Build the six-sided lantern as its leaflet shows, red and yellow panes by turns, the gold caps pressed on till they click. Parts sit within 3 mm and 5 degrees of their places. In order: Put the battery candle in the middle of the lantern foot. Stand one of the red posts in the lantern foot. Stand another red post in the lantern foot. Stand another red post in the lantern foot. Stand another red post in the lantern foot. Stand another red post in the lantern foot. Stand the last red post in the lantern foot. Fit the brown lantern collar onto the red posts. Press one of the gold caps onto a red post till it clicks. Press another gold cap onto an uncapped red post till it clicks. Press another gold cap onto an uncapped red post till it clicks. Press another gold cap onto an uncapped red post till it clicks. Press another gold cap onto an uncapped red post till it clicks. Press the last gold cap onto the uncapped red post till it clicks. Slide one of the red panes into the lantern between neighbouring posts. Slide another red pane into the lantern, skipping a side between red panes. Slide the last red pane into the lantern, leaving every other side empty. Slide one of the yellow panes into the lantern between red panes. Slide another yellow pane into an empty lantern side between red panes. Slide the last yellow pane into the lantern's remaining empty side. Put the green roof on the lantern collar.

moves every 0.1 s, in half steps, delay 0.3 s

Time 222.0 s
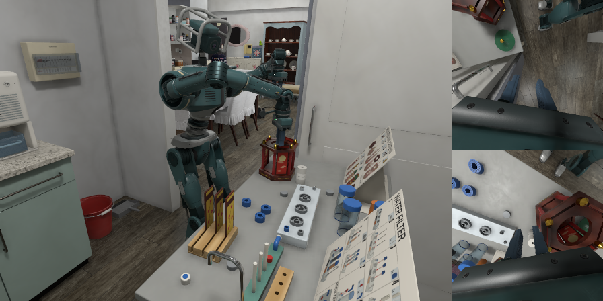C522 R563606523501600500479500598022e496530504 L576570633500600500446500584036e566544702

R443496400500472500500e431506456
R441498402499474502500e434508463
R440498403499474502500e436512467
R443498403500472500500e437512472
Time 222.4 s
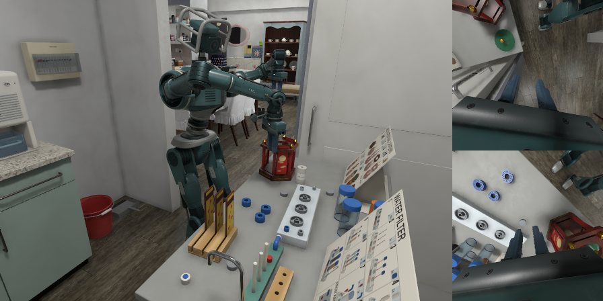C522 R551605502501600500460500591022e481529492 L576570633500600500446500584036e566544702

R443496400500472500500e441512477
R443498400499472502500e443514481
R441498402499472502500e451514483
R443498403500472500500e456514487
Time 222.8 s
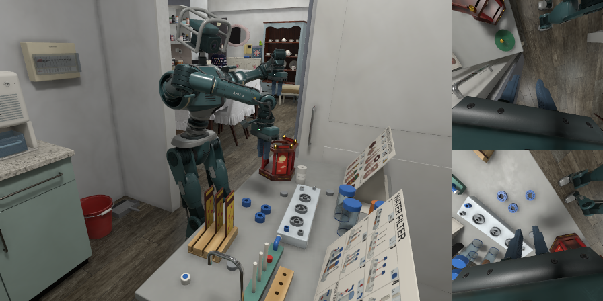C522 R539604482501600500442500582022e468531485 L576570633500600500446500584036e566544702

R443498400500474500500e461514490
R441498402499474502500e467514493
R441500402497472501500e474516493
R443500403498472499500e485516493
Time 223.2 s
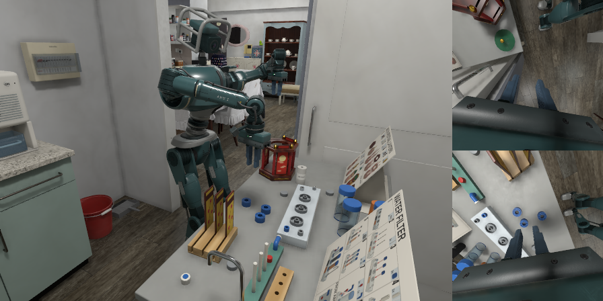C522 R527604461501600501427501569022e457534482 L576570633500600500446500584036e566544702

R444504405500474500500
R452508415500476500500
R462514436499480502500
R476518459497486501500
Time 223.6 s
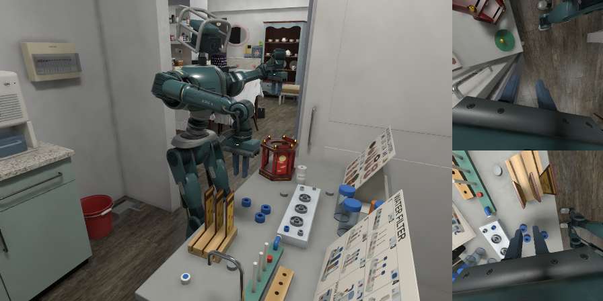C522 R515604441501600500416501554022e451537480 L576570633500600500446500584036e566544702

R490526482
R499526494
R501518498500500500500
R503510499
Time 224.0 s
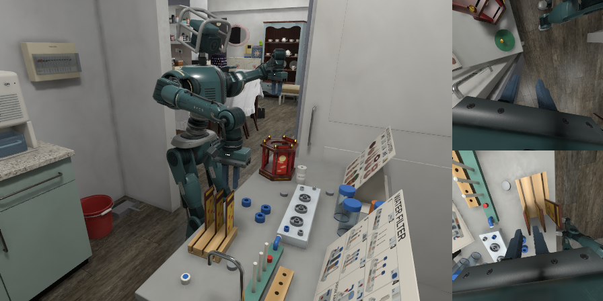C522 R508607429501600500410501543022e452542479 L576570633500600500446500584036e566544702

hold
hold
hold
hold
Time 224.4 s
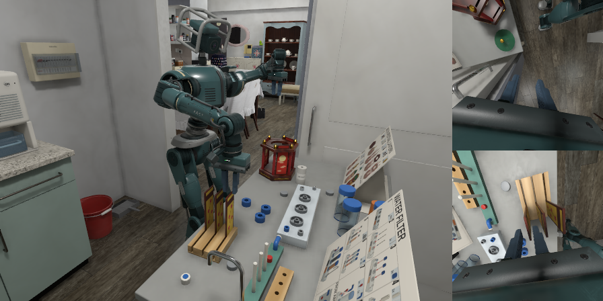C522 R508610429501600500410501543022e453544479 L576570633500600500446500584036e566544702

hold
R497514501
R497528501
R497532501
R500522500
R500510500
hold
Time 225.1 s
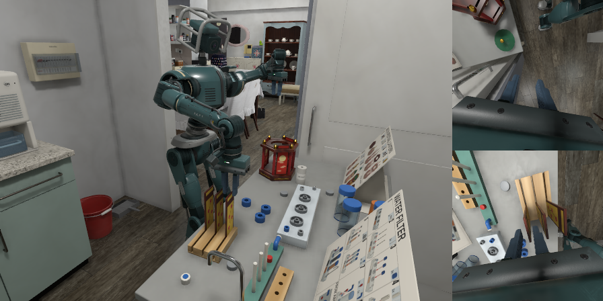C522 R508613429501600500410501543022e453545479 L576570633500600500446500584036e566544702

hold
R500500500500500500478
hold
hold
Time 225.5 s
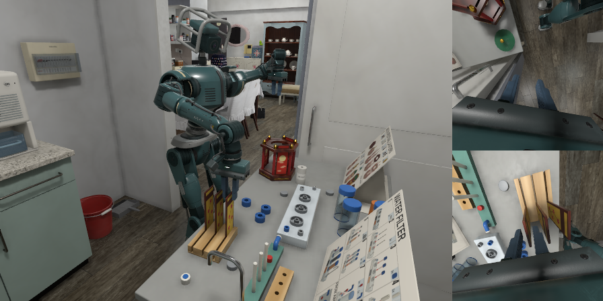C522 R508616429501600500410501543022e453547479 L576570633500600500446500584036e566544702

hold
hold
hold
hold
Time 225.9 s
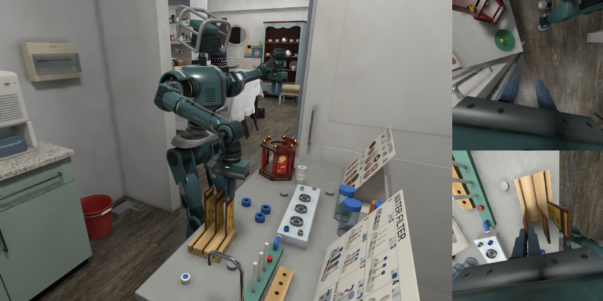C522 R508616429501600500410501543004e453547479 L576570633500600500446500584036e566544702

hold
R500480500
R500458500500502500500e499474502
R501436506500504500500
R508424514500508500500
R515422533500514500500
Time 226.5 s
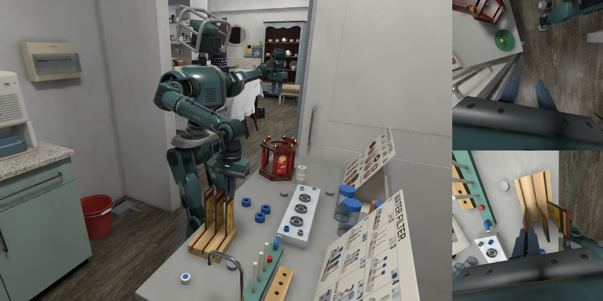C522 R508613429501600500410501543004e453546479 L576570633500600500446500584036e566544702

R524428553502516501500
R530438573502518501500
R537444587500520500500e490460508
R540454594500520500500e494462510
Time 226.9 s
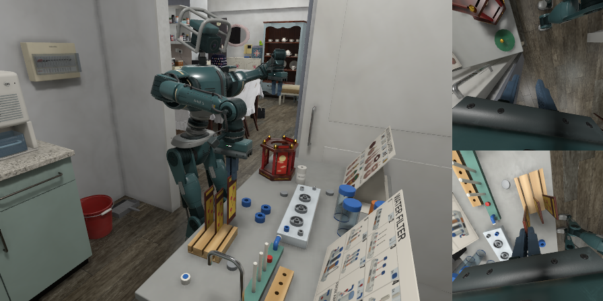C522 R510599434501600500413501549004e451539480 L576570633500600500446500584036e566544702

R543460596502520501500e505468510
R543468596503518499500e511474509
R544472599501520498500
R541474599500520500500
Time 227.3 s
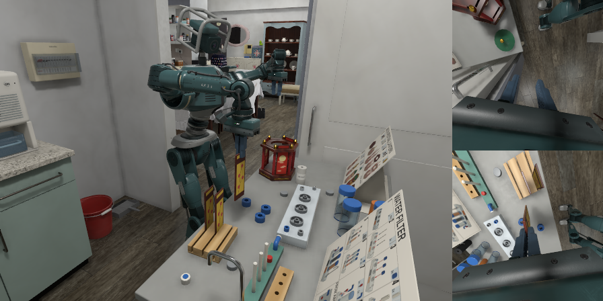C522 R517587451501600499421501561004e448531481 L576570633500600500446500584036e566544702

R543472600502520501500
R544474599503520499500e534470517
R544474599501520498500e538464522
R542474598500520500500e542466524
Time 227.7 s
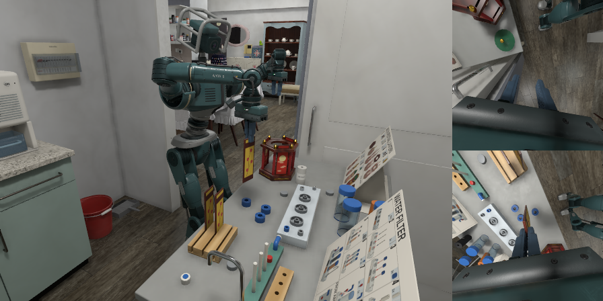C522 R526581472501600499430501571004e451526483 L576570633500600500446500584036e566544702

R541474599500520500500e548470525
R543474600502520501500e550470529
R544472599503518499500e551470535
R544474599501518498500e554472539
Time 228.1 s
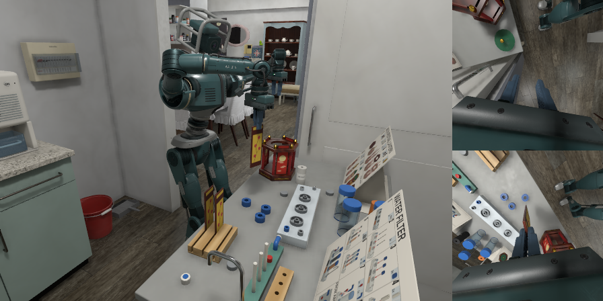C522 R535576492501600500441501581004e459519488 L576570633500600500446500584036e566544702

R544474599500520500500e555472544
R543474600500520500500e557472548
R544472599500520500500e555476551
R543472600501520498500e554476557
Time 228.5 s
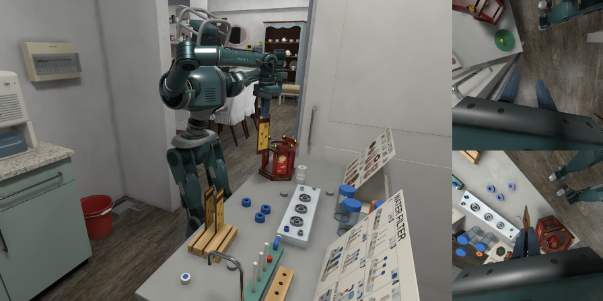C522 R544571513501600500452500588004e470513495 L576570633500600500446500584036e566544702

R542474598501520498500e553480562
R543476600501518498500e554482567
R544478599500518500500e555488570
R545482602500520500500e554492576
